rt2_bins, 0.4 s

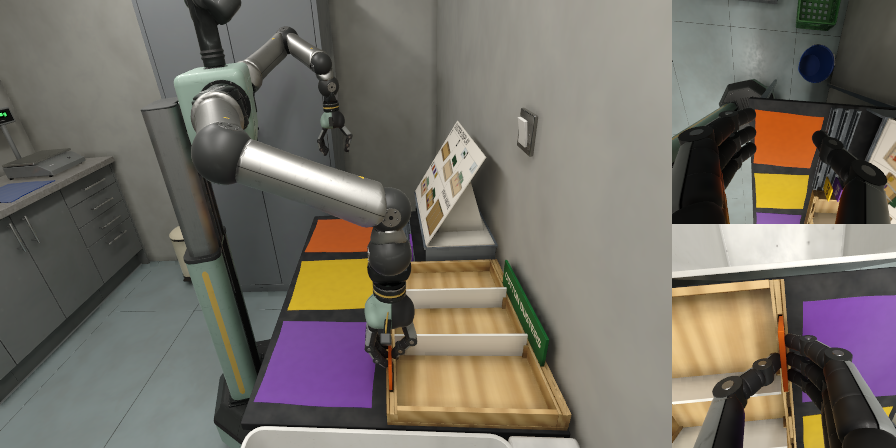R 348 -662 101, -4 2 -100, -96 27 4, 1, tips 0 -10 144, 23 9 147, 0 9 147, -23 8 146. L 401 233 271, 0 0 -100, 96 -27 0, 65, tips 0 42 145, 23 -40 147, 0 -40 147, -23 -40 147. Base. Camera 217 -1206 682, 9 89 -45, 98 -16 -11

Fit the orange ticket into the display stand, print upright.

0 128 128 115 128 128 128 255 128 128 128 128 128 128 128 128 128 128 128 128 128 128 128 128 128 128 125 128 128 128 128 128 128 128 128 128 128 128 128 128 128 128
